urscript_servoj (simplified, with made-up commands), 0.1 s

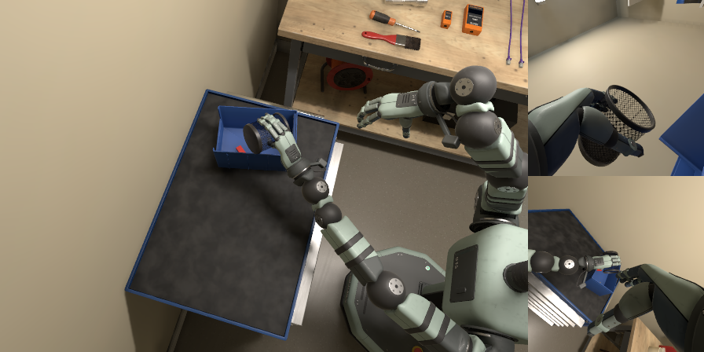R joints 161 -9 0 31 63 -95 -55, 475 -180 373, 0 0 -100, 100 0 0, 81, tips 13 -10 103, 18 89 104, 3 90 105, -11 90 102. L joints 102 -14 79 31 -9 13 -84, 732 -198 196, 81 -45 -37, -24 32 -92, 78, tips 13 7 104, 18 -85 105, 4 -82 106, -11 -86 102. Torso joints 621. Camera 625 271 1087, 9 -36 -93, -96 -28 2
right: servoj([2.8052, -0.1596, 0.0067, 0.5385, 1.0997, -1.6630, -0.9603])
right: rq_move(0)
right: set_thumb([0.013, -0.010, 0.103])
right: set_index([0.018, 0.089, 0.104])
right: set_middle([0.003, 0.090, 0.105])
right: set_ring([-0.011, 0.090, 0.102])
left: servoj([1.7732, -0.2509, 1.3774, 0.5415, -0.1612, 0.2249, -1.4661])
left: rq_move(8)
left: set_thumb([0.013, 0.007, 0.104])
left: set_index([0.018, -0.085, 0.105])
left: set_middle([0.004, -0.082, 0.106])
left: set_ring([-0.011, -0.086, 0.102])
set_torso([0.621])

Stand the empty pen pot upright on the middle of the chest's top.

right: servoj([2.8061, -0.1597, 0.0071, 0.5394, 1.1009, -1.6627, -0.9613])
left: servoj([1.7414, -0.2306, 1.4863, 0.5413, -0.1459, 0.1918, -1.3303])
left: rq_move(54)
left: set_thumb([0.012, -0.017, 0.107])
left: set_index([0.018, -0.075, 0.107])
left: set_middle([0.003, -0.068, 0.105])
left: set_ring([-0.011, -0.082, 0.103])
